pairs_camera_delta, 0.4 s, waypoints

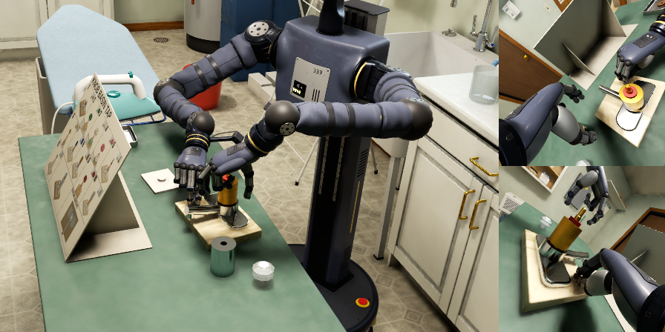R -135 84 1609, -10 99 -3, -3 -3 -100, 0, tips 16 48 122, 25 53 126, 6 51 126, -10 42 58, -22 42 53. L -49 58 1433, -6 86 51, 100 5 2, 72, tips 16 -3 124, 24 -90 125, 6 -90 125, -10 -40 66, -22 -39 59. Camera 919, 6 -86 -50

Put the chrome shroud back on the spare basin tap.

R: position x=-2 y=+14 z=+7 rotation rx=+1.4 ry=+0.5 rz=-0.3 thumb thumb_x=+0 thumb_y=+1 thumb_z=+0 index index_x=-2 index_y=-5 index_z=-2 middle middle_x=+0 middle_y=-6 middle_z=-3 ring ring_x=+0 ring_y=+0 ring_z=+0 little little_x=+0 little_y=+0 little_z=+0 | L: position x=-5 y=+72 z=-46 rotation rx=+1.0 ry=-17.9 rz=-10.5 grip=-1 thumb thumb_x=+0 thumb_y=+0 thumb_z=+0 index index_x=+0 index_y=+0 index_z=+0 middle middle_x=-1 middle_y=+0 middle_z=+0 ring ring_x=+0 ring_y=+0 ring_z=+0 little little_x=+0 little_y=+0 little_z=+0
